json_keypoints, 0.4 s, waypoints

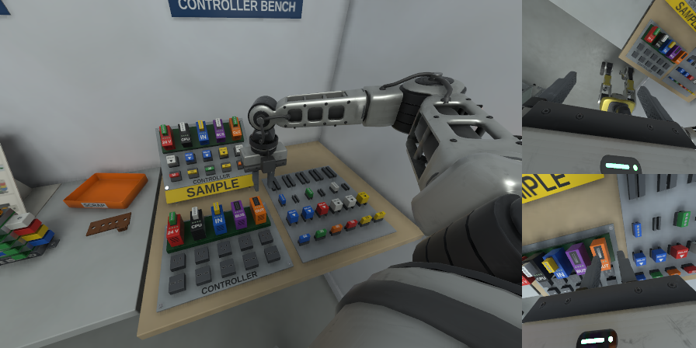R 429 -287 116, 0 0 -100, -31 -95 0, 30. L 365 174 472, 0 0 -100, 0 -100 0, 110. Base. Head -36 38. Camera 110 -50 472, 64 -46 -62, -58 -81 0
{"right": {"points": [429.1, -287.4, 236.4, 437.2, -263.7, 116.4, 421.7, -310.9, 116.3]}, "left": {"points": [364.6, 174.1, 591.7, 364.5, 109.0, 471.7, 364.5, 239.0, 471.6]}, "base": [0.0, 0.0, 0.000], "head": [-0.623, 0.671]}

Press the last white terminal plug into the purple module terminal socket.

{"right": {"points": [386.3, -445.3, 236.8, 394.2, -421.9, 116.7, 378.7, -469.1, 116.8]}, "left": {"points": [364.4, 173.9, 591.7, 364.4, 109.0, 471.7, 364.4, 239.0, 471.7]}, "base": [-0.2, 0.0, 0.000]}
